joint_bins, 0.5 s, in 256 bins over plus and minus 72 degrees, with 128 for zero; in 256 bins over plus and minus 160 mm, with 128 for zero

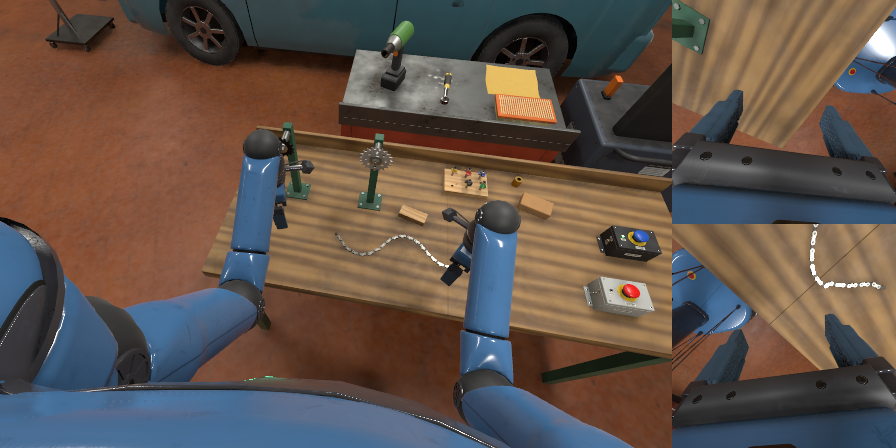R joints -1 12 99 1 -109 121, 508 -205 171, 2 1 -100, 87 -50 1, 94. L joints 8 20 95 1 -113 105, 544 274 214, 2 -1 -100, -92 -38 -1, 94. Torso joints 845. Base. Camera 102 15 917, 52 13 -85, 23 -97 0

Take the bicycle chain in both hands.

132 135 112 138 139 121 185 110 125 124 132 145 154 184 128 128 128 128
